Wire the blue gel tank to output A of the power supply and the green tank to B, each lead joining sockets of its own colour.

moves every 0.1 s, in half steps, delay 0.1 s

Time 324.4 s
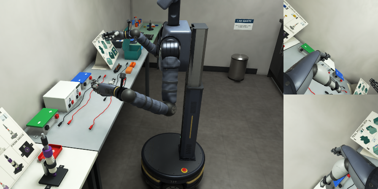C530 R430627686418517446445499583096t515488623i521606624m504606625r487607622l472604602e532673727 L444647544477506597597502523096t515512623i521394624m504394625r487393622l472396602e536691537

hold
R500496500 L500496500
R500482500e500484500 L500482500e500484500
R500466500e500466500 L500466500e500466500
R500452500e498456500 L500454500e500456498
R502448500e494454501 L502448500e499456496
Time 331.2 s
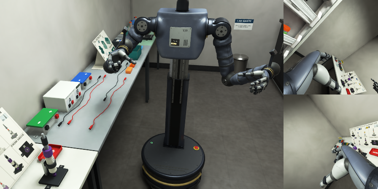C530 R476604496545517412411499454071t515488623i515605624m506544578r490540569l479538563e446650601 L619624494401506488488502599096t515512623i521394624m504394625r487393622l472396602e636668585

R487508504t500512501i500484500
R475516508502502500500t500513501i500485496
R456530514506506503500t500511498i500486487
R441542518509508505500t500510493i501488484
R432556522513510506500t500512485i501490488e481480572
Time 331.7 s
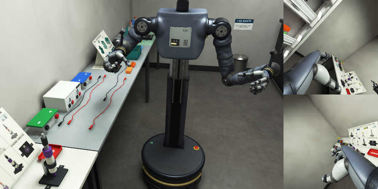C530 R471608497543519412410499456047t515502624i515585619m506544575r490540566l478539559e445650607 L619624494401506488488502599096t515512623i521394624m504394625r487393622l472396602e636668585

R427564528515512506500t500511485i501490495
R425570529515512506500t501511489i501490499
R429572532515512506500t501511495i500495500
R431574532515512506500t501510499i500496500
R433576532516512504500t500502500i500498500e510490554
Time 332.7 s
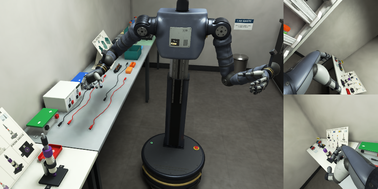C530 R433647513522547415403499475015t517526607i517567608m506543574r490540566l478539559e446643639 L619624494401506488488502599096t515512623i521394624m504394625r487393622l472396602e636668584

R442582538518514503500t500503499i501496499m500500499l500500499e513498522
R444582538518512503500t500500501i500502500m500500501l501500500e508498517
R446582538518514503500t500499500r500500501e508502511
R445582540520514503500t500499500
R447580541520514503500
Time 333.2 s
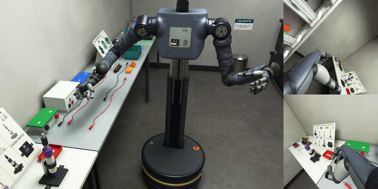C530 R416671525509562422401499488012t517527606i518567607m506543575r490540566l479539559e450644645 L619624494401506488488502599096t515512623i521394624m504394625r487393622l472396602e636668584

R447580541520516501500
R445580540520516501500e501506492
R443578542522516499500
R441576542524516500500
R439574542524518500500
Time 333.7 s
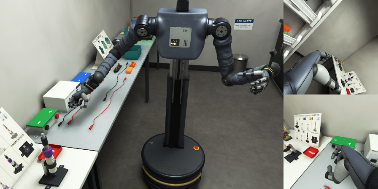C530 R402691536500575434400500500013t517528606i518567607m506543575r490540566l479539559e451645644 L619624494401506488488502599096t515512623i521394624m504394625r487393622l472396602e636668584

R438570539525518498500
R440562534523518497500e483500467
R447550529521516497500
R463540519512510498500
R480530509506504499500
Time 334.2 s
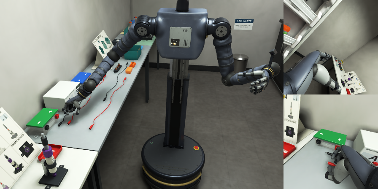C530 R385710546492588452401500517013t517528606i518567607m506543575r490540566l479539559e447646635 L619624494401506488488502599096t515512623i521394624m504394625r487393622l472396602e636668585

R491514505
hold
R500500500
hold
R500502500
R500510500
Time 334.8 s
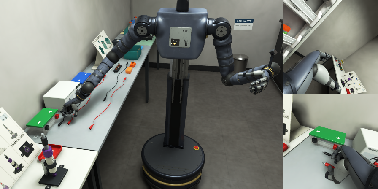C530 R383713547492588454402500517013t517528606i518567607m506543575r490540566l479539559e447647634 L619624494401506488488502599096t515512623i521394624m504394625r487393622l472396602e636668585

R498522500
R494536499500502500500
R492542497
R496538497
R500526500
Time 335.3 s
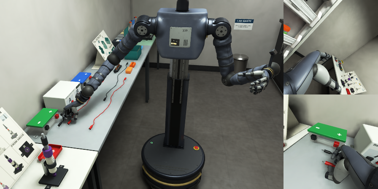C530 R382721547492588454402500518013t517528606i518567607m506543575r490540566l479539559e450651629 L619624494401506488488502599096t515512623i521394624m504394625r487393622l472396602e636668585

R500512500
hold
hold
hold
R500502502
R500504502
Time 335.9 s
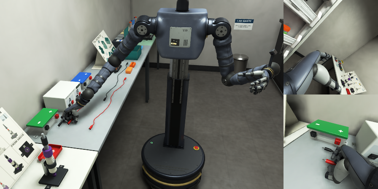C530 R382724547492588454402500518013t517528606i518567607m506543575r490540566l479539559e450652628 L619624494401506488488502599096t515512623i521394624m504394625r487393622l472396602e636668585

R500504500
R500504500
hold
Rm500500499
Rt500499501
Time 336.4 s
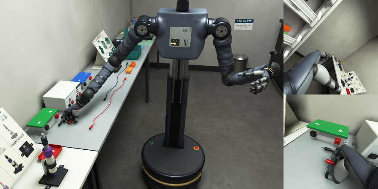C530 R382724547492588454402500518012t518528606i518567607m506543575r490540566l479539559e451652628 L619624494401506488488502599096t515512623i521394624m504394625r487393622l472396602e636668585

Ri499499501
hold
hold
Rt500501501i500498501m500500501
Rt500505500i501495500
Ri501495500
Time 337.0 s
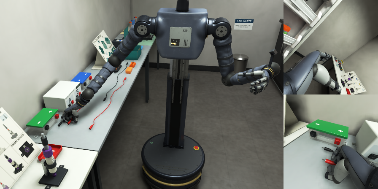C530 R382724547491588454402500518012t518528607i517565608m506543574r490540566l479539559e451652628 L619624494401506488488502599096t515512623i521394624m504394625r487393622l472396602e636668585

R500506500i501495500
Ri500495500
Rt499502500i500495500
Rt499502500i500495500
Rt500499500i500499500
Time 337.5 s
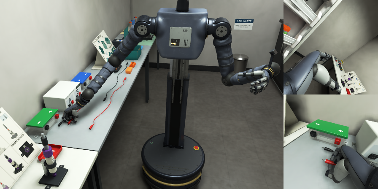C530 R382724547491588454402500518003t518532606i518558608m506543574r490540566l479539559e451652628 L619624494401506488488502599096t515512623i521394624m504394625r487393622l472396602e636668585

Rt500501499i500498499m500500499r500501498l500500499
Rt500504498i501497498m500500497r500500497l500500497
Rr500500497
Rt500504498i501496498m500500497r500500497l500500497
Rt500504499m500500497r500500497
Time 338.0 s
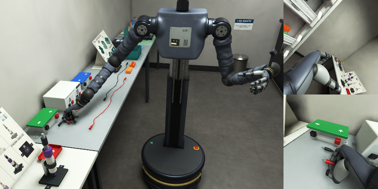C530 R382724547491588454402500518001t518534606i519557607m506543572r490540564l479540557e451652628 L619624494401506488488502599096t515512623i521394624m504394625r487393622l472396602e636668585

Rm500500497r500500497l501501498
Ri501495499m500500497r500500497l501501498
Rt500504498i501494498m500500497r500500497l500501498
R500496502500502500500t501512494i502487493m500500497r499501498
R502484502500504500500t502522487i504479486m500501498e494492511
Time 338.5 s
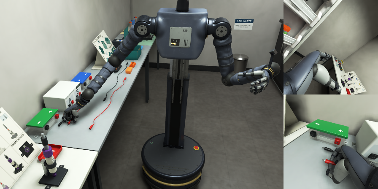C530 R382724547491588454402500518001t518534606i519557608m506543567r491540559l479541553e451652628 L619624494401506488488502599096t515512623i521394624m504394625r487393622l472396602e636668585

R505472509500510500500t503523485i505479484m500501498l500501499
R509468520500518500500t502519489i504482488m500501498r500501498l500501498
R513472532500528500500t501514492i503486491m500500497
R516480539502536500500t501513493i502487492m500501498r500501498l500500498
R520488541502538500500t502515492i503486491r500501499l500500499
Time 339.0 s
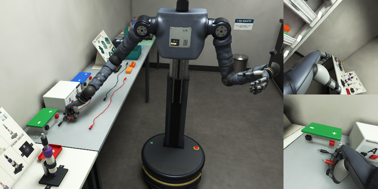C530 R384718551485588455405500531001t518535606i519556608m506545563r490541557l478542551e452652632 L619624494401506488488502599096t515512623i521394624m504394625r487393622l472396602e636668584

R520496541502538498500t502518489i502483488r500502499
R520500539502540498500t503520487i502481486e527518496
R519502537502540500500t504523485i504479484
R519502535502538500500t505525482i505477481
R517502533500538498500t504523484i505478483
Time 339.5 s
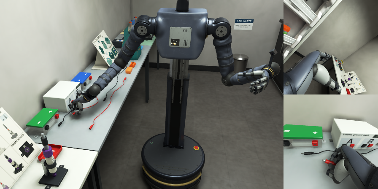C530 R389717564470589466425500566001t517535606i519556608m506545562r490543555l478542550e462659632 L619624494401506488488502599096t515512623i521394624m504394625r487393622l472396602e636668584

R515502533500540498500t503520487i504481486
R513500532502540498500t502518489i504483488
R511500534502540498500t502513493i503486492m500500499r500501499
R507498533500540498500t502512493i503487492e509510479
R505496535500540498500e505506481
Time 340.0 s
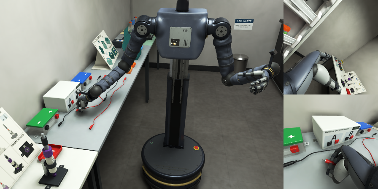C530 R392717572462590478450500587001t518535606i519556608m506545562r490544555l478542550e467662627 L619624494401506488488502599096t515512623i521394624m504394625r487393622l472396602e636668585

R501494535502538500500m500500501r499499500
R498494538502538498500
R496492540500540498500
R492494541500540498500
R488496541500540498500
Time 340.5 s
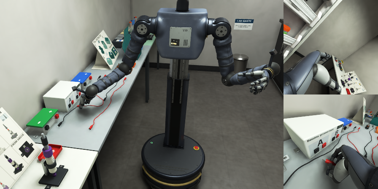C530 R392715583458590493484500599001t518535606i519556608m506545562r489543555l478542550e468664621 L619624494401506488488502599096t515512623i521394624m504394625r487393622l472396602e636668585

R484498540500536498500
R483502536500532500500
R484508524500524500500
R488512514502516498500
R493510507502508500500
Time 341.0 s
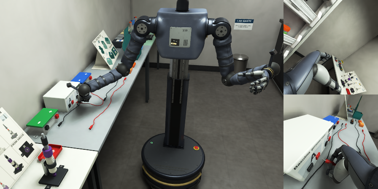C530 R388716593458591506515501599001t518535606i519556608m506545562r489543555l478542550e465663615 L619624494401506488488502599096t515512623i521394624m504394625r487393622l472396602e636668585

hold
R500500500
hold
hold
hold
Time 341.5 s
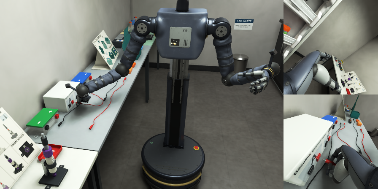C530 R387717593459591508518500598001t518535606i519556608m506545562r489543555l478542550e464663613 L619624494401506488488502599096t515512623i521394624m504394625r487393622l472396602e636668585

hold
R498500498
hold
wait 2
R495498503499502494500
R491498505497502492500
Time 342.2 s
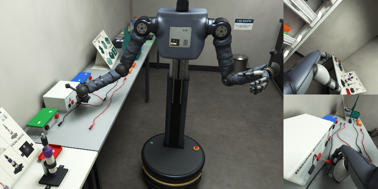C530 R387717593459591508518500598001t518535606i519556608m506545562r489543555l478542550e464663613 L619624494401506488488502599096t515512623i521394624m504394625r487393622l472396602e636668585

R487498506497502493500
R487500506499502496500
R485498504e482490499
R486500502
hold
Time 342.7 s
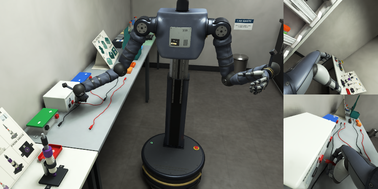C530 R384717594463593507520500598001t518535606i519556608m506545562r489543555l478542550e460661612 L619624494401506488488502599096t515512623i521394624m504394625r487393622l472396602e636668585

Rt502515491i503485490r500500501
Rt502518489i504483488
R496500501t503521487i505480486
R494500501t503524484i505477483
R490500501t504526481i506476480
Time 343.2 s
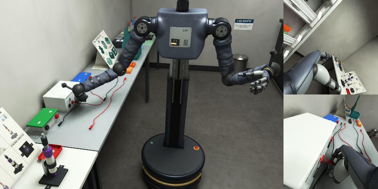C530 R383717595463593507520500598001t517535606i519556608m506545563r489543556l478542550e459660612 L619624494401506488488502599096t515512623i521394624m504394625r487393622l472396602e636668585

R486500500
R482498499
R482498497t504526482
R480498499
R476498498
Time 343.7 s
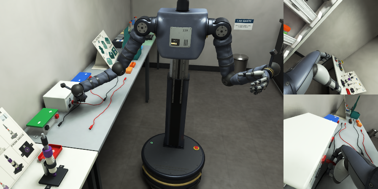C530 R382717594464593508521500598000t517536605i518557608m506545563r489543556l478542550e458659610 L620624494401506488488502599096t515512623i521394624m504394625r487393622l472396602e636668585

hold
R482500497
hold
hold
R490500499t503513492i503485491
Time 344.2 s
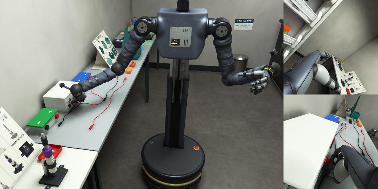C530 R380717595464593508521500598000t516536605i518557608m506545563r489543556l478542550e457659610 L620624494401506488488502599096t515512623i521394624m504394625r487393622l472396602e636668585

R494500499t499500500i500499500
R496500501t500499500i500501500
R500502502t500497500i500502500
R502502502t501496501i500503500
Rt501493500i499508499m500499503r500499502l500499501
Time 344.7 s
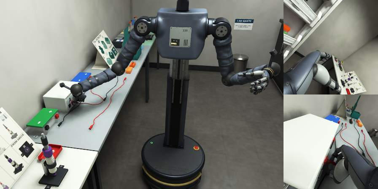C530 R380717595463593507520500598003t516534605i518559608m506545563r489543556l478542550e458659611 L619624494401506488488502599096t515512623i521394624m504394625r487393622l472396602e636668585

R502500500t501492501m500499506r500500504l501498505
R502500500t501496500m500500506r500499504l501499504
R502500500i500501500m500500506r501497504l501498504
Rt500501500m500499505r501498504l501499504
Rt500501500m500499504r500499505l501499504
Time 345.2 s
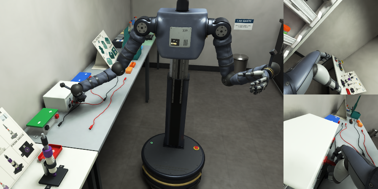C530 R381717595463593507520500598014t517526606i517567607m506545570r490541561l478540555e458659611 L619624494401506488488502599096t515512623i521394624m504394625r487393622l472396602e636668585

hold
hold
R502500500m500500501l500500501
hold
hold
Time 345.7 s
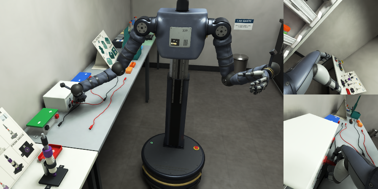C530 R381717595463593507520500598013t517527606i518567608m506544574r490540566l479539559e458659611 L619624494401506488488502599096t515512623i521394624m504394625r487393622l472396602e636668585

hold
R507486497500496500500
R515472492498492502500
R529456482493482507500
R542444474488472510500
R557432468484462512500
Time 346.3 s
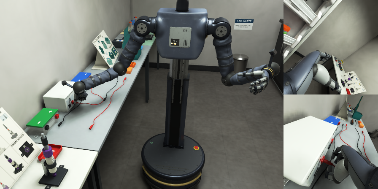C530 R385710592460592500510504599013t517527606i518567608m506544574r490540566l479539560e464662619 L619624494401506488488502599096t515512623i521394624m504394625r487393622l472396602e636668585

R570426466480456513500e554508583
R576428463478454511500e552502583
R579432461478454509500e548496572
R577436455479456507500e542494557
R576442449479460505500e534494543
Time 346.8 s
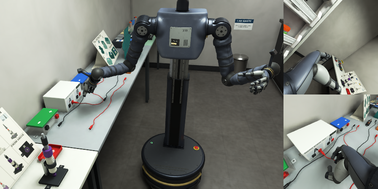C530 R404691581458585467470521593013t517527606i518567608m506544574r490540566l479539560e478663638 L619624494401506488488502599096t515512623i521394624m504394625r487393622l472396602e636668585

R575448442481462503500e526496528
R572454436481464503500e518500515
R564464437484470502500e510502503
R553474441486476500500
R537482453490482499500
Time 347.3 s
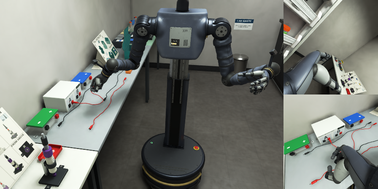C530 R422679566469577444444533576013t517527606i518567608m506544574r490540566l479539560e482663642 L619624494401506488488502599096t515512623i521394624m504394625r487393622l472396602e636668584

R523490469494488499500
R510496485
hold
hold
hold
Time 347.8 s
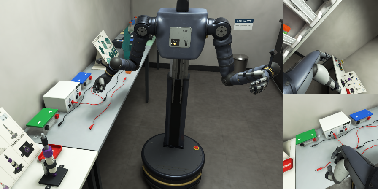C530 R428676558474574438437537569013t517527606i518567608m506544574r490540566l479539560e482664640 L619624494401506488488502599096t515512623i521394624m504394625r487393622l472396602e636668584

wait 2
B505500497
R500500500 B513500492
B523500485
B532499479
B541499473
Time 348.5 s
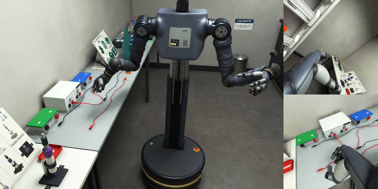C530 R426676557473574438439537570013t517527606i518567608m506544574r490540566l479539560e482664637 L616624489401506490490502599096t515512623i521394624m504394625r487393622l472396602e634668578

R498502498 B549499469
L496500497 B556498465
B561498460
B565497458
B568497457
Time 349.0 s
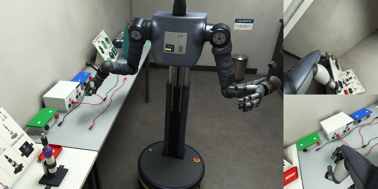C530 R412676546465574442449537578013t517527606i518567608m506544574r490540566l479539560e477664616 L590624452400506504504502600096t515512623i521394624m504394625r487393622l472396602e619668534

B570497456
L498500500 B570497457
B569497456
B567497458
B563498460
